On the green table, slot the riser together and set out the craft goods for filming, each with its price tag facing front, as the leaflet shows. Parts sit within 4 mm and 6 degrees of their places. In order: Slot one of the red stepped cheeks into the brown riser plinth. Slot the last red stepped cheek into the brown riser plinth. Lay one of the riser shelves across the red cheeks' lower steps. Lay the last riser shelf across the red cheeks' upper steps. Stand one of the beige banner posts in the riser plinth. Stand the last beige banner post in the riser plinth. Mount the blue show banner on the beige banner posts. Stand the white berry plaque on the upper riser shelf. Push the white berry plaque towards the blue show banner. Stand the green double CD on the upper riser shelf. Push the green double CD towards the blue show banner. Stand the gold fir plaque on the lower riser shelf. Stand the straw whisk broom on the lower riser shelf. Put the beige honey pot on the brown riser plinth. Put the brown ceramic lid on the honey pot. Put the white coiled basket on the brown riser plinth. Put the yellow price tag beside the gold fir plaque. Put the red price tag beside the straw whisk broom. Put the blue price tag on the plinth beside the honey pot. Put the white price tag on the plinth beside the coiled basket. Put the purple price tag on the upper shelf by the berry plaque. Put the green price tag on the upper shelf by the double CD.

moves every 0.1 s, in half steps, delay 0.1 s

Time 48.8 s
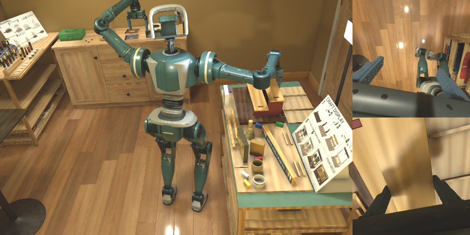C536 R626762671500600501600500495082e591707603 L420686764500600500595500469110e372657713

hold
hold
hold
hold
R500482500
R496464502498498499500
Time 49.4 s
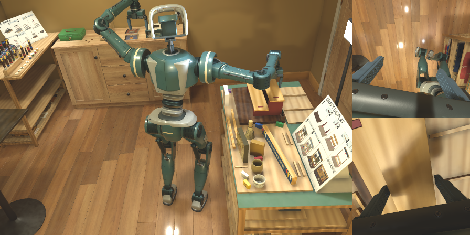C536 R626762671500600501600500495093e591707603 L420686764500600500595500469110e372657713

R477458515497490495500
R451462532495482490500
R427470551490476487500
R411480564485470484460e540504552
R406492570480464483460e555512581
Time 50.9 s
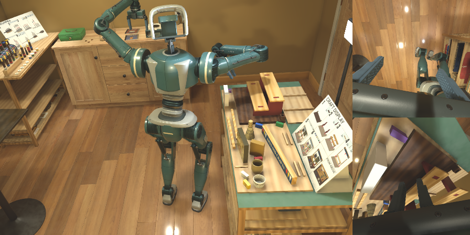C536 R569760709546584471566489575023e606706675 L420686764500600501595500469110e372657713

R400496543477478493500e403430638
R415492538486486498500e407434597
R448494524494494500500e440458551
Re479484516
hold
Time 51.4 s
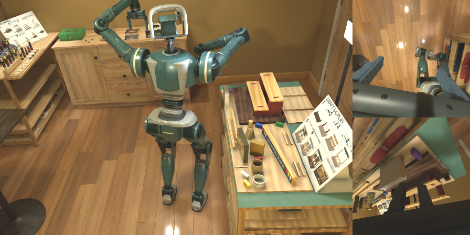C536 R548759718555577466554498584023e583690707 L419686764500600500595500469110e372657713

hold
hold
B500500496
B501501488
B501501478
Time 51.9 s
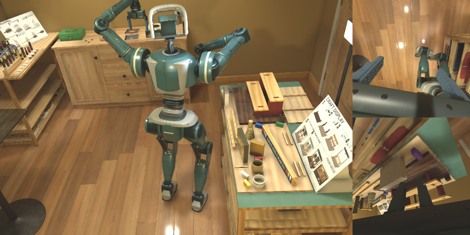C536 R549759717554577466555498584023e583690707 L420686765500600500595500469110e372657713

B501502469
B502502460
B502503452
B503503444
B503503437
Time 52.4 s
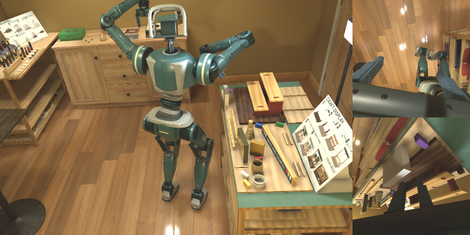C536 R555759707548577459566498575023e588690694 L435686772500600500589500455110e379657726

B503503432
B503504427
B504504424
B504504420
B504504419
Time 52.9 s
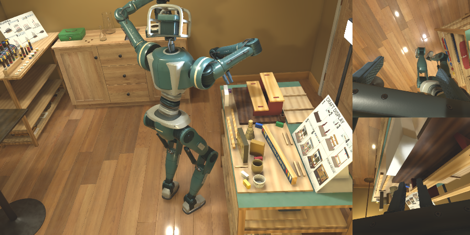C536 R564759686536577447584498555023e592690665 L466686781501600500574500433110e398657751

B504505418
B503504419
B503504421
B504504424
B504504428
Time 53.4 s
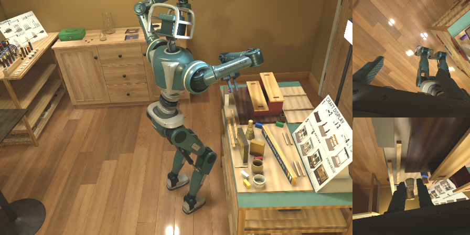C536 R567759660518577439596498527023e587690632 L501686780500600500551500414110e428657772

B503504433
B502503439
B502503446
B502502453
B502502462
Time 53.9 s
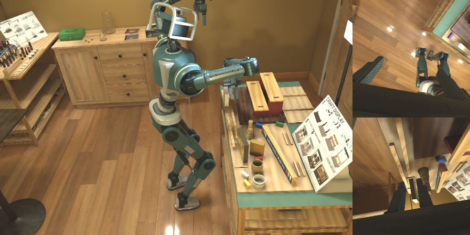C536 R563759640504577437600498504023e575690608 L527686772500600500529500404110e455657782

B502502471
B501501480
B500500489
hold
hold
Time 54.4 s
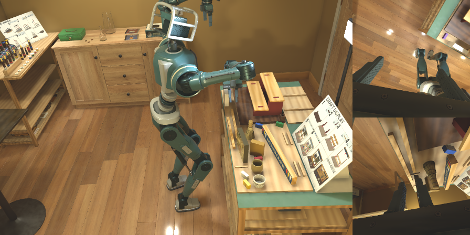C536 R561759634498577436600499496023e569690598 L536686768500600500521500402110e467657784

hold
hold
hold
R502492520e500484524
R505488541e500468550
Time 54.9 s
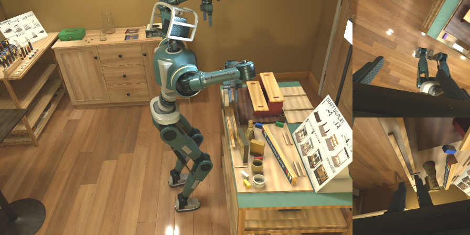C536 R561759634498577436600499496023e569690598 L536686768501600500522500402110e467657784

R507502551e501470561
R506522545e503486561
R508544528e508508543
R506560508
R501566480502500501500
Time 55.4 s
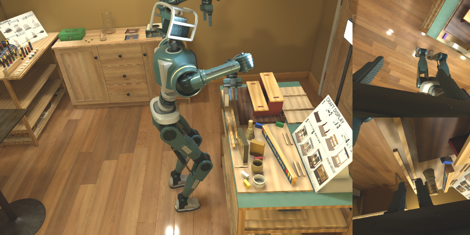C536 R562765644498577436600499496023e570686612 L536686768501600500522500402110e467657784

R500566460
R498554456e506538468
R496540465500500500500e504530474
R497522479e501516483
hold
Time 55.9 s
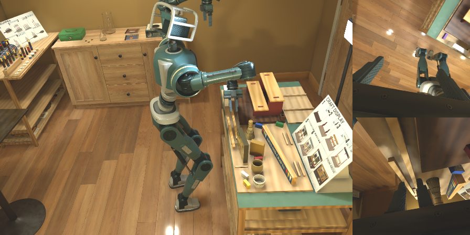C536 R562779636498577436600499495023e572695608 L536686768501600500522500402110e467657784

hold
hold
R502516486
R501534472
R499542465
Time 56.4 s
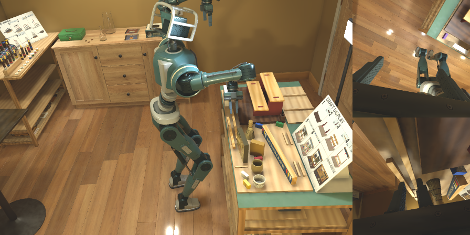C536 R562782633498577436600499496023e572696606 L536686768501600500522500402110e467657784

R497540466
R498534472
R498528477
R500520484
R500514487e499516486
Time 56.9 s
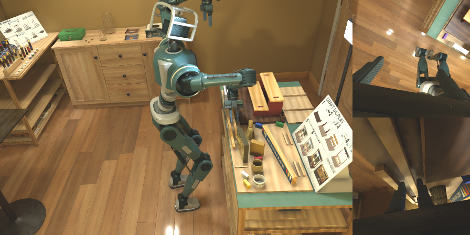C536 R562791626498577436600499495023e572702601 L536686768501600500522500402110e467657784

R501508493e499512489
R500502497e500504494
hold
R499500502500500500485
hold
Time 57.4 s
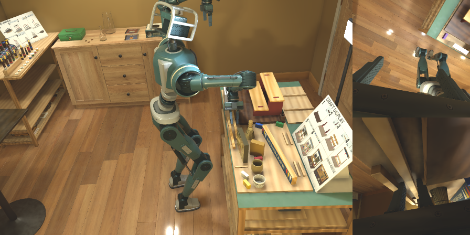C536 R562792624498577437600499495022e572704599 L536686768501600500522500402110e467656784

R500500500
hold
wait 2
R502480501500500497500
R503458505502504491500
R507436522508510481500
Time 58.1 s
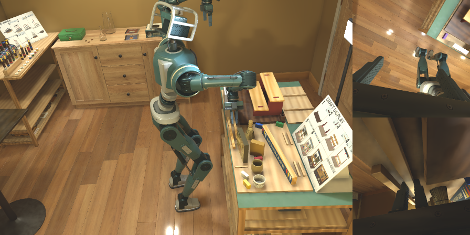C536 R562791624498577436600498496013e572703599 L536686768501600500522500402110e467656784

R512420539512516471500
R517414557514520462500
R521414571517524459500
R523418580519526459500
R527422586521526460500e489446543
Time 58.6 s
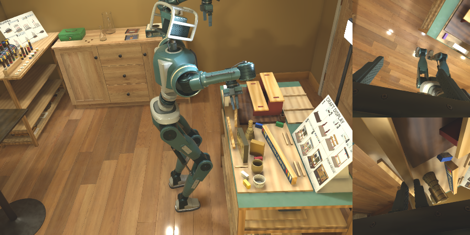C536 R566770636512583445594472479013e570690600 L536686768501600500522500402110e467656784

R528428590524524460500
R530434591524524460500
R533438594525526461500
R536440596527526462500
R537444598530526465500
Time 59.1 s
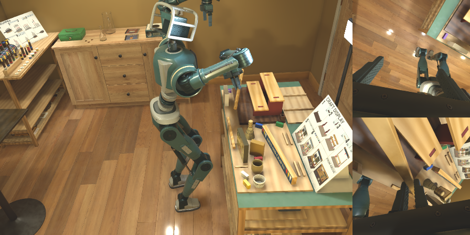C536 R573751661532586459570450449013e567677613 L536686768501600500522500402110e467657784

R539446599531526464500
R543450600533524465500
R546454600534524466500
R552458600536524467500e481488560
R556462598536524467500
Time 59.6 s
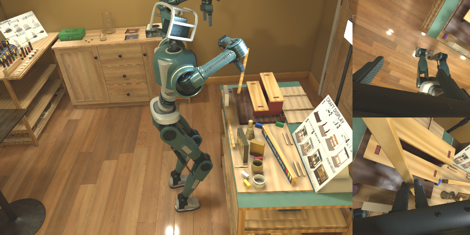C536 R583736688550582474538452421013e563672629 L536686768501600500522500402110e467657784

R564468597537522469500
R571476595539520470500
R581484587539520473500
R590492580538518474500
R603508561535516477500
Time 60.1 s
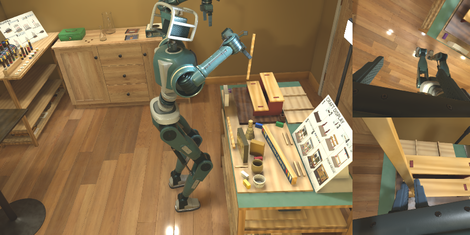C536 R600728714567573489508477403013e559675645 L536686768501600500522500402110e467657784

R610524541530512481500
R606538512520508486500
R594546488512504492500
R576548473
R557546467
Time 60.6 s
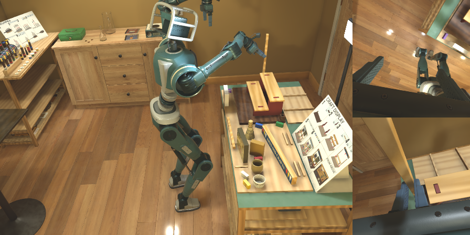C536 R627734723576564497495501400013e561688653 L536686768501600500522500402110e467657784

R535542475
R516538487
R505522494
hold
hold
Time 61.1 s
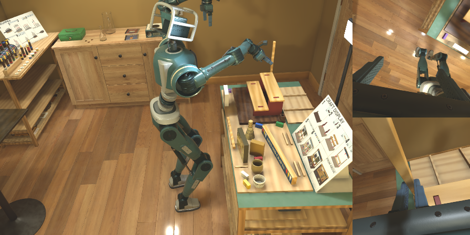C536 R636744718577564498496501400013e564695651 L536686768501600500522500402110e467657784

R500500500
hold
R499504502
R497506503
R496508505500498500500
R497508503
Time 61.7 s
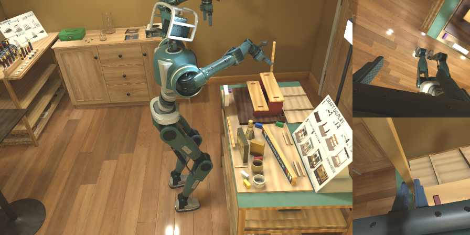C536 R635745718577564498496501400013e564695651 L536686768501600500522500402110e467657784

R497508500
R498508499
R500508500
R500506500
R499506502
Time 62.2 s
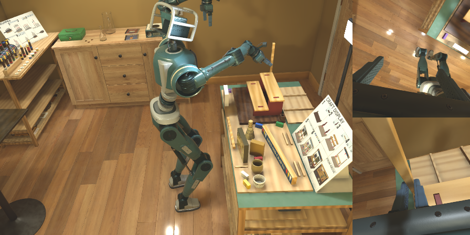C536 R635747718577564498497501400013e564696651 L536686768501600500522500402110e467657784

R500508500
R500510500
R500512500
R499510502
R499510502
